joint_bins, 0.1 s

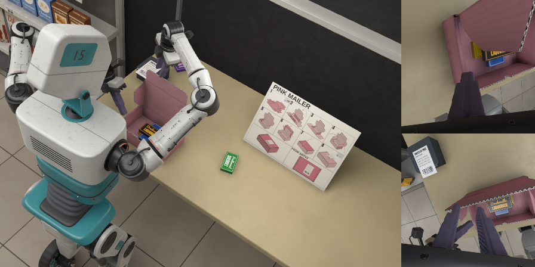R joints 117 20 -95 77 -65 86 -88, 514 -28 337, 11 23 -97, -54 -81 -25, 30. L joints 98 47 -110 112 -72 52 -129, 408 81 108, -4 -47 -88, -8 -88 47, 0. Torso joints 367. Base. Camera -643 -747 1635, 58 25 -77, 52 -85 11

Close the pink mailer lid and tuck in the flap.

128 126 128 125 128 128 127 60 128 128 128 127 128 128 128 0 128 128 128 128
